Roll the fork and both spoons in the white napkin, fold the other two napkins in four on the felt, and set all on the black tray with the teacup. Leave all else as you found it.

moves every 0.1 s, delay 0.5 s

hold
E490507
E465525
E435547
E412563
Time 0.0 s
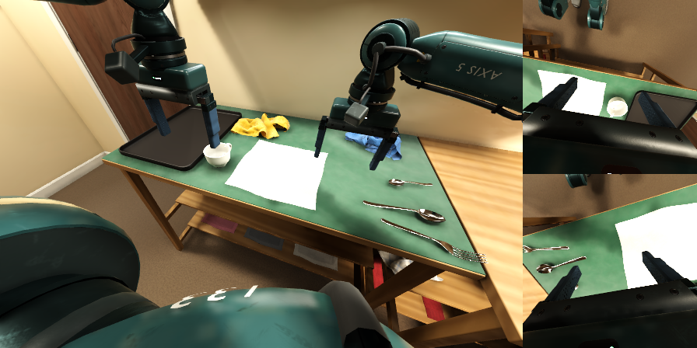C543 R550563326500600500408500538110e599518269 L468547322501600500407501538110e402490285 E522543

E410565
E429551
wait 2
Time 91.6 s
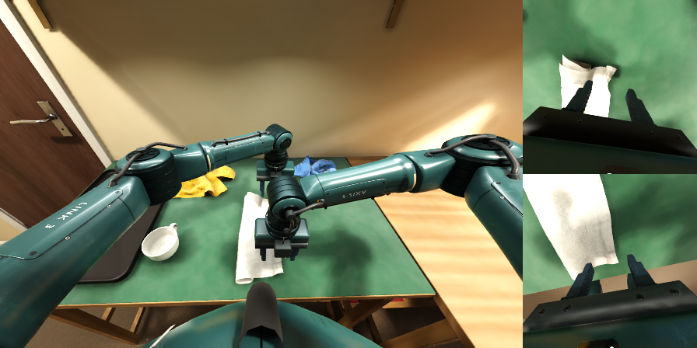C540 R511612299500600500600500500060e585543301 L512612350500600501600500500060e451551305 E500540

R481500506 L482500496
R487500504 L488500498
R494502502 L494502498
R498505501 L498506499
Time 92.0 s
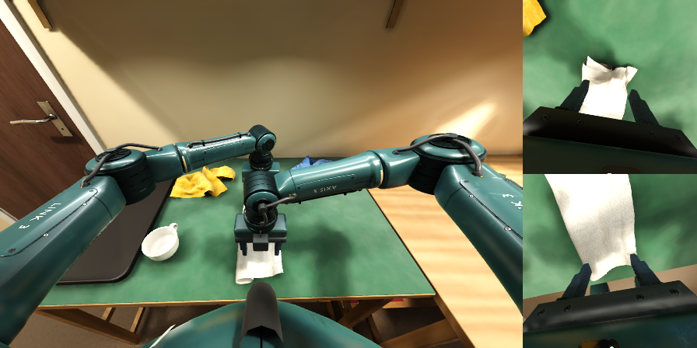C540 R500612303500600499600500500070e573544304 L501611348501600501600499500071e438551305 E500540

R499510500 L500511500
R499514500 L500514500
R500516500 L500516500
R500516500 L500518500
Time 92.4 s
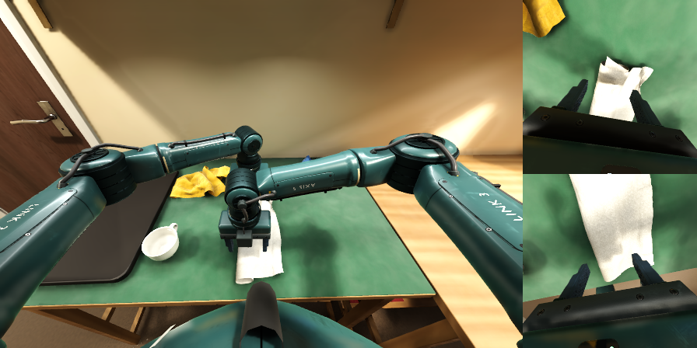C540 R494613305501600500600499500076e567544305 L495612347502600500600498500076e432551304 E500540

R500516500 L500517499
R500515500 L500515500
R500511500 L500512500
R500507500 L500508500
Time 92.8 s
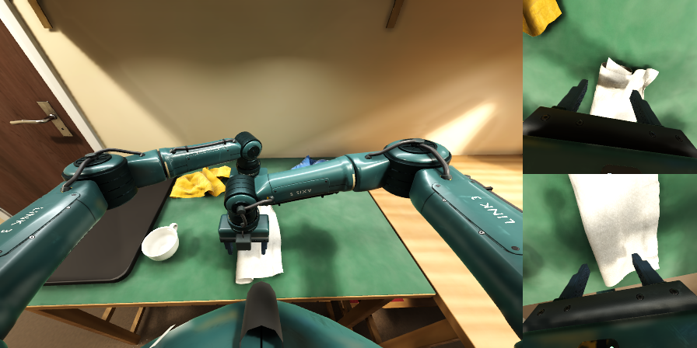C540 R493618305500600500600500500076e566548305 L495617347502600500600498500076e433554304 E500540

hold
R500501500
hold
hold
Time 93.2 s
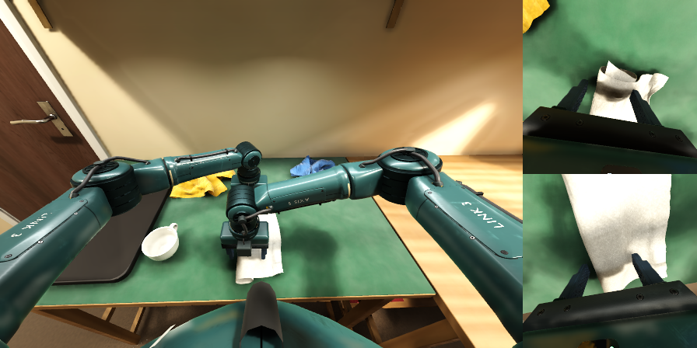C540 R493624305500600500600500500076e566551305 L495624347502600500600498500076e434557303 E500540

hold
R500500500500500500497 L500500500500500500497
hold
R500500500500500500497 L500500500500500500497
hold
R500500500500500500497
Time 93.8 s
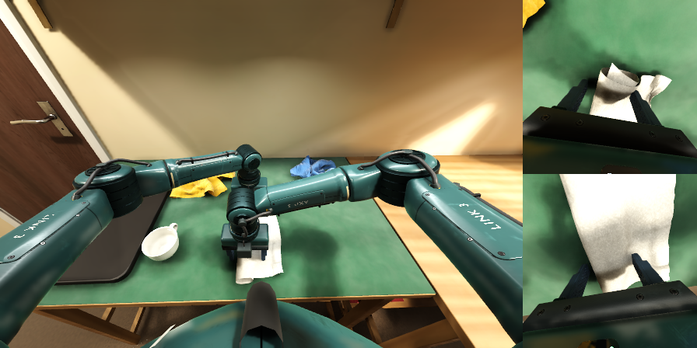C540 R493625305500600500600500500076e566552305 L495625347502600500600498500076e434558303 E500540

hold
R500500500500500500497 L500500500500500500497
hold
R500500500500500500497 L500500500500500500497
